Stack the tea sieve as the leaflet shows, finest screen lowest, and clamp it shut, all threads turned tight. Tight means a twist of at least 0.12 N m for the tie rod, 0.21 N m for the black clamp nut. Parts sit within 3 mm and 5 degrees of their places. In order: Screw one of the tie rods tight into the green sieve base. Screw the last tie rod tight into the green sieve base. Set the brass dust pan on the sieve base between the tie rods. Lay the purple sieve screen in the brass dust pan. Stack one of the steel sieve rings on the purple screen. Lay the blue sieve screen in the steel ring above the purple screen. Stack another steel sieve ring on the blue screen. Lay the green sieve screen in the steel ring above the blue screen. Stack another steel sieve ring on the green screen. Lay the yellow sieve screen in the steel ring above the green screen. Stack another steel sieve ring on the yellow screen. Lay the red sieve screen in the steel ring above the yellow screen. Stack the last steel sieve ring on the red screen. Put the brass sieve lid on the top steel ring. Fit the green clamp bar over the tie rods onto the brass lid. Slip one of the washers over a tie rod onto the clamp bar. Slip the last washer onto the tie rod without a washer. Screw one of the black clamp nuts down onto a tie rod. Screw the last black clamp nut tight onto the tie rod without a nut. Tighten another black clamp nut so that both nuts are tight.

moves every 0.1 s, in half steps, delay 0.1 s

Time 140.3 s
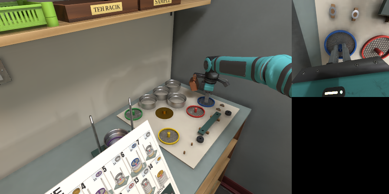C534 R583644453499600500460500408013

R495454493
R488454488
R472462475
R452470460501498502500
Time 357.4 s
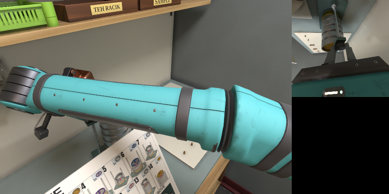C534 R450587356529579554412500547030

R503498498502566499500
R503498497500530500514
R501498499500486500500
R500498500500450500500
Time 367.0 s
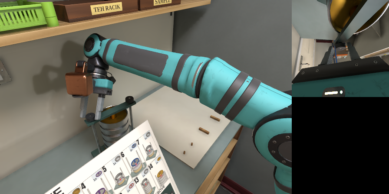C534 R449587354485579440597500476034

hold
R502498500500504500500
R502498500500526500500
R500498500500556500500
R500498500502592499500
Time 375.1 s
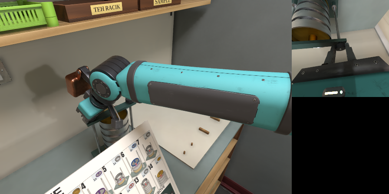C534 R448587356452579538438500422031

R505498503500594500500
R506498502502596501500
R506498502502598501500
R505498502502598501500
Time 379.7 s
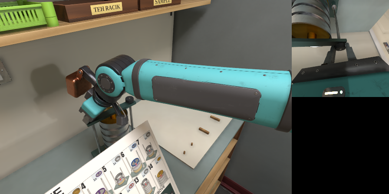C534 R448587356448579532448500414032

R502496503500590500500
R504498504500592500500
R505498504502586501500
R506498501502576501500
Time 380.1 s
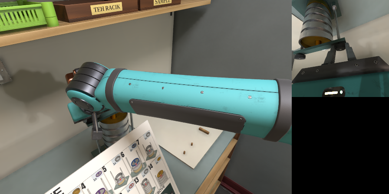C534 R449587356470579553413500451032

R506496500500554500500
R504498499500530500500
R504498501
hold
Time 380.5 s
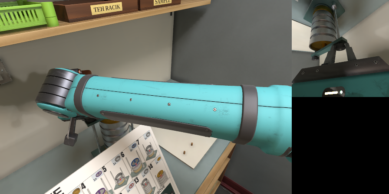C534 R449587356490579560401500484031

hold
R504498501500502500516
hold
hold
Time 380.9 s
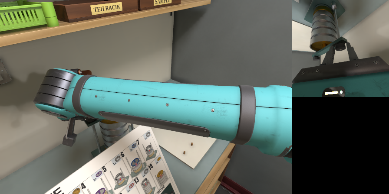C534 R449587356491579561401500485046

hold
R502492498
R502480498
R502470500500498500500
R504466503500492500500
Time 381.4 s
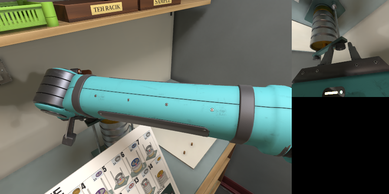C534 R449586356491579561401500486047

R507468509500482500497
R510474514500468500500
R514478521500454500500
R518482527500438502500
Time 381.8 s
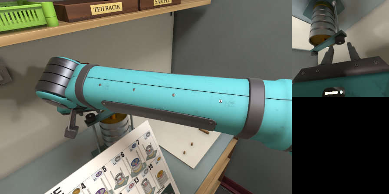C534 R449582358486579560403500477044

R523484528501426503500
R525490528501420503500
R526496526501420503500
R527500525500420503500
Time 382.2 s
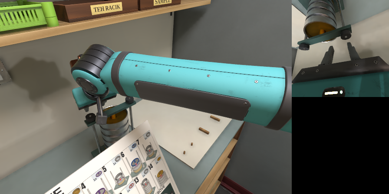C534 R452579362464579550419500441044

R529504522500420503500
R530506520500420503500
R533508517499420503500
R533508517499418503500
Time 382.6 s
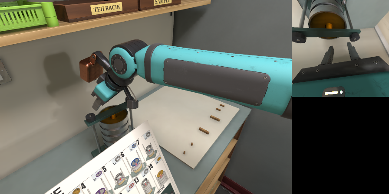C534 R457581366445579527455500411044

R538508516501414502500
R545508518500406502500
R550510519498398502500
R555510522498394502500
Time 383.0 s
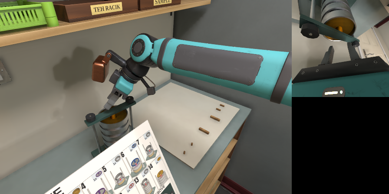C534 R463582369438578498504500400044

R559510522498394502500
R558508523498400499500
R553504524498408499500
R543500526500422497500
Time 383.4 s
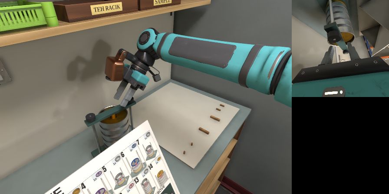C534 R472584373449577462561501420044

R534498525501436496500
R526498520502454496500
R518498517501470494500
R512498509500484496500
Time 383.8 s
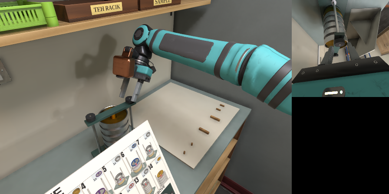C534 R478584378468578446587501451044

hold
hold
hold
hold
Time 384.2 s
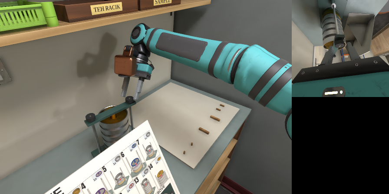C534 R479584379474579444590499457044

hold
R499498498
hold
hold
R501498497
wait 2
R502498499501506502500
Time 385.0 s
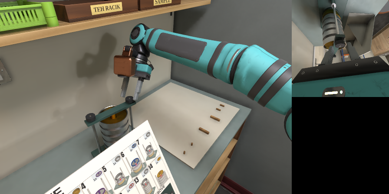C534 R479584379474579444590499457044

R502500499501516502500
R502502499501528502500
R501504497500538500500
R501504497500550500500
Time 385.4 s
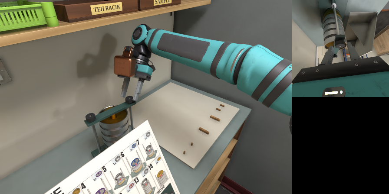C534 R479585379469579446587500450044

R501506497501556502500
R502504499501556502500
R503504500501550501500
R501502501501538501500
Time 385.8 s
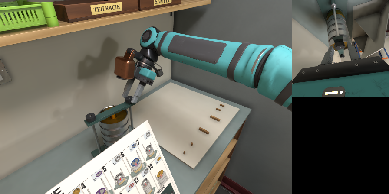C534 R479586379455578458568500427044

R502502501503528500500
hold
hold
hold
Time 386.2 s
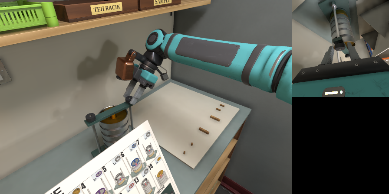C534 R479587379448579468553500415044

hold
R501496498499502502500
R501496498499502502478
hold
hold
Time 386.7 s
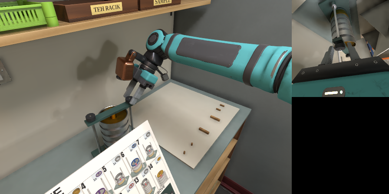C534 R478587379447578468552500414041

R504496498
R504496498500502500500
R504496498500518500500
R503496499500540500500
R503496499500568500500
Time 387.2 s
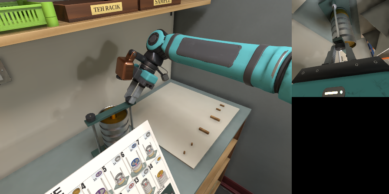C534 R478587379446578469550500413030

R502496501500586500500
R502496501500598500500
R504496501500600500500
R504496500498596500500
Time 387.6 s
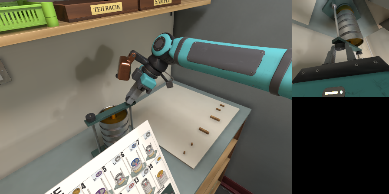C534 R478587380438579496508501400030

R504496500498590502500
R504496499498586502500
R504496499499584503500
R505496497498582501500
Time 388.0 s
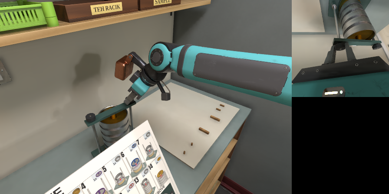C534 R478587381445579528455500411030

R505496497498582501500
R506496498498582501500
R506496497499586501500
R505496496499592502500
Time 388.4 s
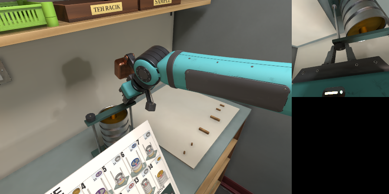C534 R479587381464579550419500442030

R506496497499598502500
R506496496499602502500
R505496495500604502500
R506496496500604502500
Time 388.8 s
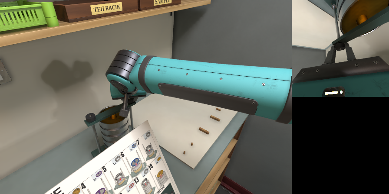C534 R479587381496579562400500493030

R506496496500604502500
R505496495500602500500
R504496494500594500500
R503496494500580500500
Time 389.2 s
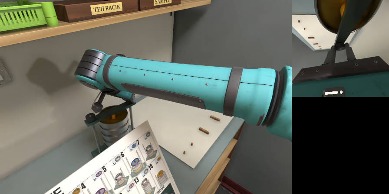C534 R480587381531579553414500550030

R503496495500558503500
hold
hold
R502496497500506500500
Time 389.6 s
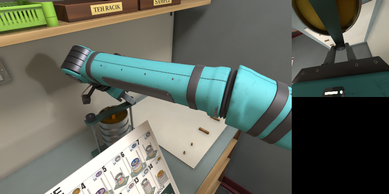C534 R480587380548579539438499578031

hold
hold
R504496498500498500513
R503496500500480500500
